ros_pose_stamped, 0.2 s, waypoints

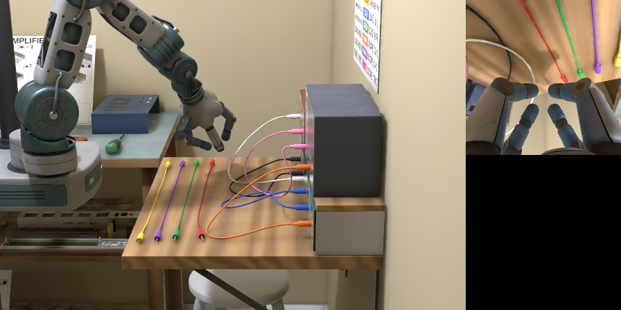R 453 145 92, 28 53 -80, -37 83 42, 28, tips 0 -24 157, 23 0 158, 0 24 157, -23 0 158. Base. Camera 567 -1697 604, -4 96 -29, 100 3 -2
pose: {position: {x: 0.4534, y: 0.1453, z: 0.0920}, orientation: {x: -0.143, y: 0.938, z: 0.254, w: 0.190}}
gripper: {position: 0.0282}
thumb: {thumb_x: 0.0000, thumb_y: -0.0236, thumb_z: 0.1572}
index: {index_x: 0.0233, index_y: 0.0000, index_z: 0.1575}
middle: {middle_x: 0.0000, middle_y: 0.0237, middle_z: 0.1574}
ring: {ring_x: -0.0234, ring_y: 0.0000, ring_z: 0.1575}
base: {forward: 0.0000, left: 0.0000, turn_left: 0.000}

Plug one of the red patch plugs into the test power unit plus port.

pose: {position: {x: 0.4473, y: 0.1733, z: 0.0919}, orientation: {x: -0.219, y: 0.923, z: 0.271, w: 0.165}}
gripper: {position: 0.0283}
thumb: {thumb_x: 0.0000, thumb_y: -0.0238, thumb_z: 0.1570}
index: {index_x: 0.0234, index_y: 0.0000, index_z: 0.1575}
ring: {ring_x: -0.0235, ring_y: 0.0000, ring_z: 0.1575}
